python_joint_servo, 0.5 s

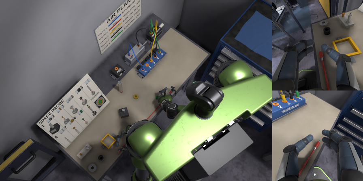R joints -47 -25 101 125 53 -4, 371 -190 84, 50 -71 -50, -65 -69 33, 23, tips 0 -21 145, 12 20 147, -12 19 147. L joints -40 -27 102 126 85 21, 244 292 86, -20 84 -50, 94 3 -33, 19, tips 0 19 145, 12 -18 147, -12 -18 147. Torso joints 737. Base. Camera -82 343 1862, 30 -18 -94, -57 -82 -2
right.servo_j([-0.819, -0.442, 1.755, 2.177, 0.919, -0.074])
right.gripper.move(0.023)
right.move_thumb(0.000, -0.021, 0.145)
right.move_index(0.012, 0.020, 0.147)
right.move_middle(-0.012, 0.019, 0.147)
left.servo_j([-0.698, -0.474, 1.775, 2.206, 1.487, 0.364])
left.gripper.move(0.019)
left.move_thumb(0.000, 0.019, 0.145)
left.move_index(0.012, -0.018, 0.147)
left.move_middle(-0.012, -0.018, 0.147)
torso.move(0.737)
base.move(0.000, 0.000, 0.000)

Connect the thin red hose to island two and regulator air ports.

right.servo_j([-0.819, -0.426, 1.661, 2.124, 0.883, 0.014])
right.move_middle(-0.012, 0.019, 0.146)
left.servo_j([-0.718, -0.444, 1.671, 2.203, 1.453, 0.430])
left.move_thumb(0.000, 0.019, 0.146)
